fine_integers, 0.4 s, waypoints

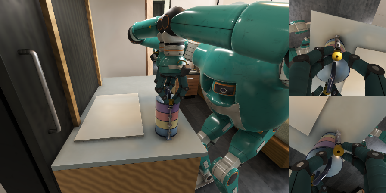R 391 -61 867, 0 0 -100, -95 -32 0, 16, tips 0 -17 146, 12 17 147, -12 16 146. L 433 43 869, 0 0 -100, 98 -18 0, 16, tips 0 17 145, 12 -15 146, -12 -16 146. Base. Camera 694 406 1077, -37 -83 -41, -91 42 -2
39142,-6063,86697,-25542,18245,-31,1642,0,-1715,14561,1151,1654,14656,-1152,1621,14645,43283,4323,86863,24137,20091,44,1626,0,1742,14524,1151,-1548,14649,-1151,-1640,14648,0,0,0

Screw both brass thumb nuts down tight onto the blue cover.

39087,-6069,86559,-26500,16833,-121,33,0,-753,14205,1151,1001,14441,-1151,1018,14398,43256,4351,86782,22998,21401,56,0,0,848,14161,1151,-843,14403,-1151,-931,14393,-5,-6,0
